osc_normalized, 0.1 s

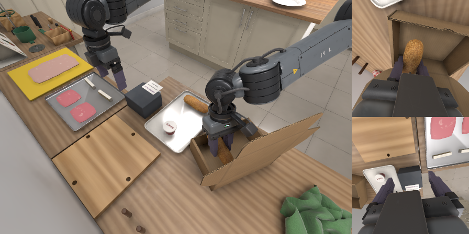R 538 -163 1068, 0 0 -100, 0 -100 0, 94. L 467 244 974, 14 28 -95, -90 45 0, 37. Base. Camera 736 304 1446, -45 -41 -79, -66 75 -1

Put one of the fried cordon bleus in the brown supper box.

[0.000, 0.000, 0.000, 0.000, 0.000, 0.000, -1.00, -0.001, 0.002, -0.008, 0.000, 0.000, 0.000, 0.25, 0.000, 0.000, 0.000]
